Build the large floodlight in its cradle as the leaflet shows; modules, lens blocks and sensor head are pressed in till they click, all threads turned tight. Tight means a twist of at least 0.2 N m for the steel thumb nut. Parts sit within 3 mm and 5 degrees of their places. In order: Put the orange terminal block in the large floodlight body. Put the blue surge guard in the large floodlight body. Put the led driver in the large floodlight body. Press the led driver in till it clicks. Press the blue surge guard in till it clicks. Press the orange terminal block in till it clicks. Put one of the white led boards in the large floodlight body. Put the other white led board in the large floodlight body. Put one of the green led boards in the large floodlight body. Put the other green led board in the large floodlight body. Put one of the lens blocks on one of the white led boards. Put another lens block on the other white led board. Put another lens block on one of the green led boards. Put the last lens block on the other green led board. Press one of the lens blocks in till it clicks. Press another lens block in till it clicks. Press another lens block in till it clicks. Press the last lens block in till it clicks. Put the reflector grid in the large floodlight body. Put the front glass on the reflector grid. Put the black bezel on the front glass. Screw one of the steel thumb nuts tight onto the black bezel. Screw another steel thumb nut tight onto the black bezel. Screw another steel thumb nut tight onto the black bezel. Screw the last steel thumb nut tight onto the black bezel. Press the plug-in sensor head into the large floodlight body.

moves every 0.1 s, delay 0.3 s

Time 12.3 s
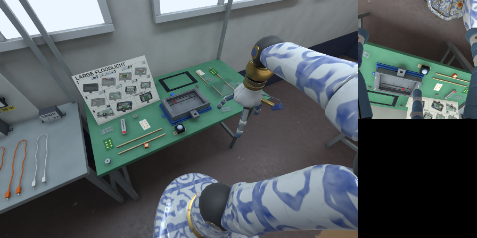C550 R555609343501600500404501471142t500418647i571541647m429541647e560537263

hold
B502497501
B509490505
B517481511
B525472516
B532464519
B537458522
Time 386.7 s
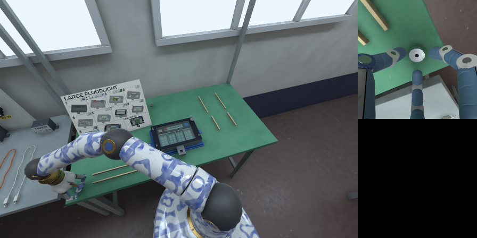C550 R378694301500600500431500428040t500472646i524514647m476514646e453602310

hold
Rt500502500i497498499m502499500
R500500500t500504500i495497499m504498500
Ri495497500
Rt500504500i496498500m504498500
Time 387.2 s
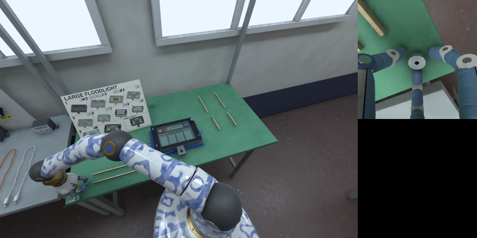C550 R378697301500600500431500428040t500472646i524514647m476514646e453604310

Rt500504500i496498500m504498500
Rt500504500i496498500m504498500
Rt500504500i496498500m504498500
Rt500504500i496498500m504497500
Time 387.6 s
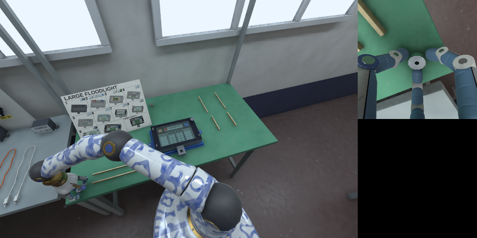C550 R378697301500600500431500428030t500477646i519511646m480512646e453604310

Rt500499500i500499500m500499500
Rt500503499i496497498m504497498
Rt500506497i492495495m509495495
Rt500509496i489494494m511494494
hold
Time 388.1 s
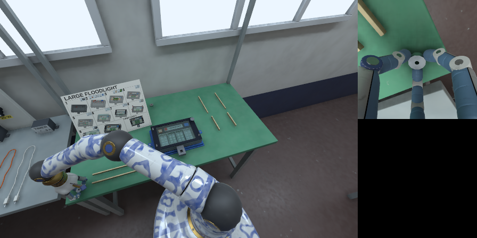C550 R378697301500600500431500428024t500480647i516510647m482510647e453604310

hold
R501494500
R502486501500499500500
R509478505500496500500t500505498i494496497m506496497
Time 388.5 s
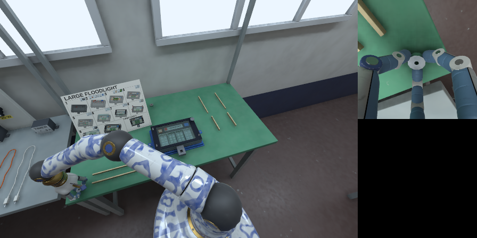C550 R378697301500600500431500428021t500481646i515509646m484509646e453604310

R518474511500493500500
R531475519499487499500t500506498m507496497
R542479525499482499500t500507497i493495496m508495496
R549484529500478499500t500508497i492494496m509495496e542472536
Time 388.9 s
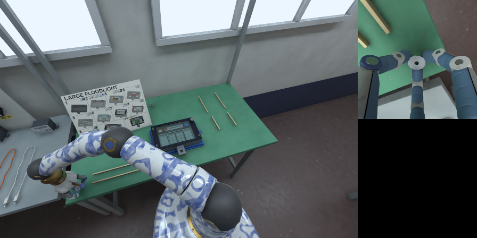C550 R380692302500600500433500426021t500481646i515509646m484510646e455599312

R552488530500474499500i491494495m510494495
R553490532499472499500i491494496
R553490532499470499500
R554490531500469499500m509494496
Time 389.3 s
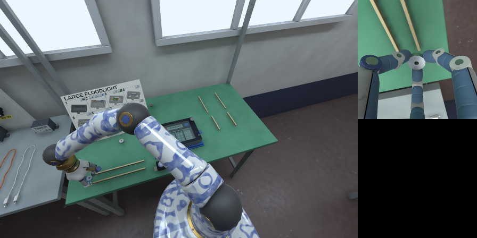C550 R396683312499600500453500412021t500481646i515509646m483510646e469586325

R553490530500469499500e551489522
R553490531499469499500
R553490531499470499500
R553490531500471499500
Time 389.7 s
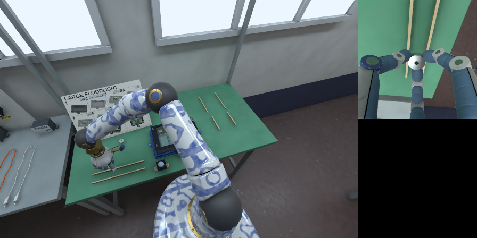C550 R419678325499600500495500400021t500481646i515509646m484509646e490577336

R552491530500473499500e553496507
R549491529500476499500
R545492526499480499500
R538493522499485499500
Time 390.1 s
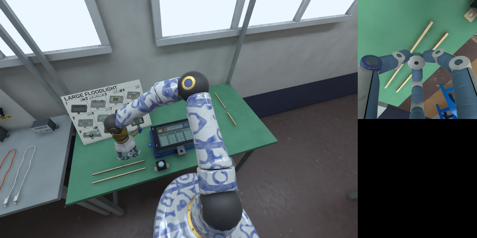C550 R442674339499600500540500408021t500481646i515509646m483509646e513573343

R531494518500490499500
R523495514500494499500t500507497i493495497m508496497
R516497509500496500500t500506497i495495497m506497497
R508499505
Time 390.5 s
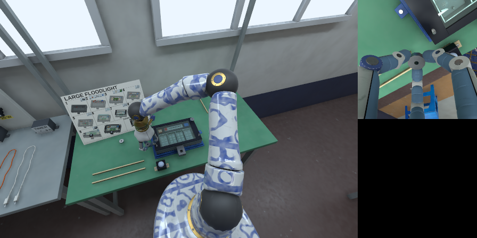C550 R461671350500600499566500425021t500481646i515509646m483509646e533572343

Rm506496497
R500500500
hold
R501501500500497499500
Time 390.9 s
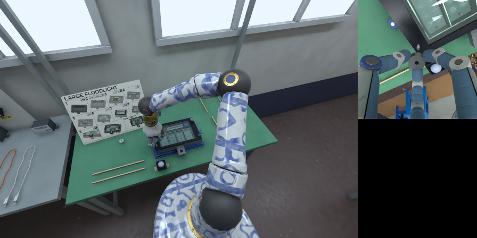C550 R468669355500600500571500429022t500481646i516508646m484510646e540571342

R502509499500478499500e503512507
R502516497500462500500e506520510
R502516498500471500500
R501512499t500507497i492495496m507495497
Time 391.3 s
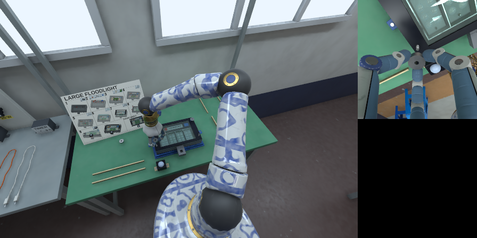C550 R469669355500600500572500430022t500481646i516508646m484510646e540571342

R500507500i493496496m506495497
R500504500t500506498i494496497m505496498
hold
hold
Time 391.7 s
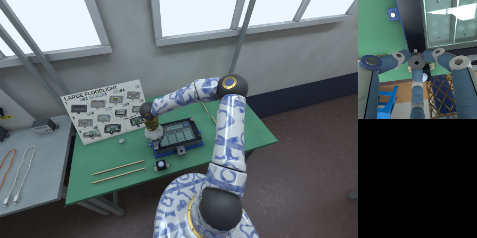C550 R470676354501600500592499462022t500481646i516508646m484510646e541577345

Rt500507497i493495497m508495497
R500502500500500501500t500506497i495496497m506496497
R500504500t500507497i494495497m507495497
R500505500t500507497i492494496m508494496
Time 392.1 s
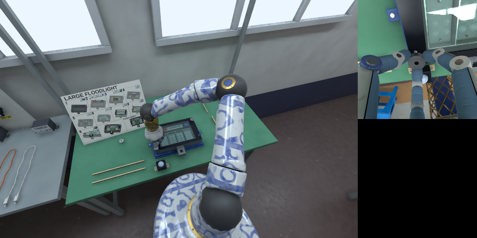C550 R469677354501600500592499461022t500481646i515509646m483509646e541578346

R500499500t500508497i491493495m509494495
hold
hold
R500500500i491494496
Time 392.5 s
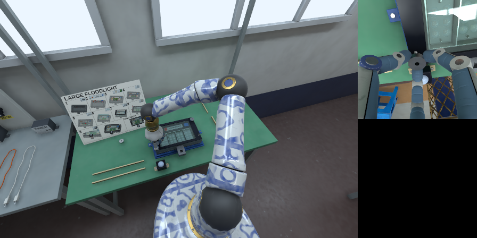C550 R469677355500600500592500461021t500482645i515509646m484510646e541578346

hold
hold
R499502501
R499503502
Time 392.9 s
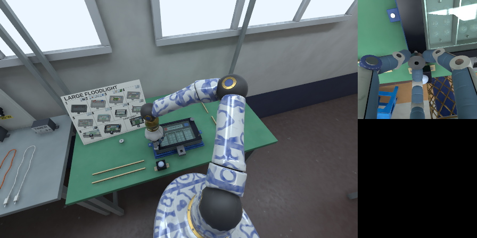C550 R469677354500600500592500461021t500481646i515508646m484509646e541578345

R498503501
hold
R499501499
R500499498
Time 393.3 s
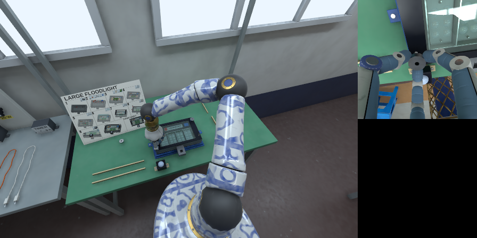C550 R469677355500600500592500461021t500481646i515509646m484510646e541578346

R501499498t500507497i493494496m507495497
R502499498t500506498i493495497m505496498
R502499499t500507497i492495496m506495497
R502499500t500509496i490495495m507494496
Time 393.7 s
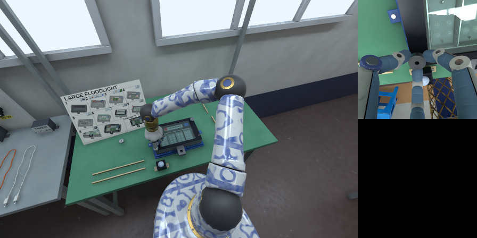C550 R469678354500600500592500461021t500481646i516509646m484510646e541578346

hold
R501500501
R500500500m508495496
Ri492494496
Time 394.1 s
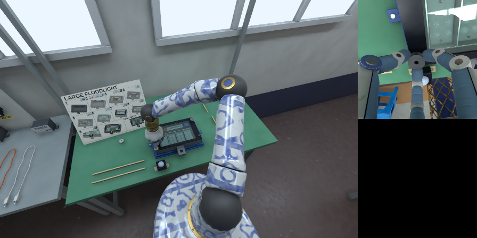C550 R469678354500600500592500461021t500480646i516508646m484509646e541578346

hold
Rt500508497i494495497m507496497
Rt500506498i495496498m505497498
Rt500507497
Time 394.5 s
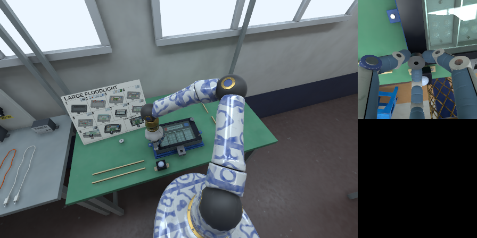C550 R469678355500600500592500461021t500480646i515509646m483509646e541578346

R500500500
R499502499
R500504499
R500505499
